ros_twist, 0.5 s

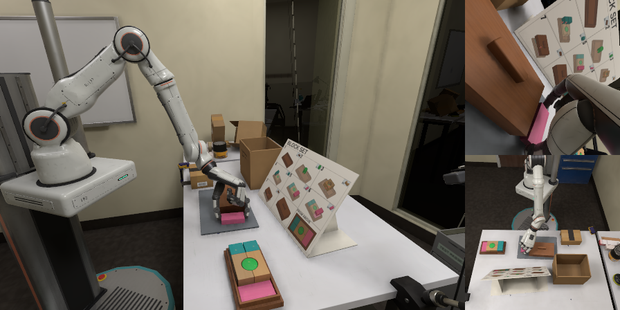R 568 233 774, 19 -43 -88, 91 40 -1, 56, tips 22 13 177, 21 118 178, 9 62 91, -14 58 82, -31 59 74. Camera 836 -483 1295, -32 89 -34, 94 33 -4

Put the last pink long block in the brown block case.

twist: {linear: {x: 0.061, y: -0.110, z: 0.113}, angular: {x: 0.07, y: -0.04, z: 0.10}}
gripper: {position: 0.042}
thumb: {thumb_x: 0.000, thumb_y: 0.000, thumb_z: 0.000}
index: {index_x: 0.000, index_y: 0.000, index_z: 0.000}
middle: {middle_x: 0.000, middle_y: 0.002, middle_z: -0.001}
ring: {ring_x: 0.001, ring_y: 0.003, ring_z: -0.003}
little: {little_x: -0.001, little_y: 0.002, little_z: -0.002}
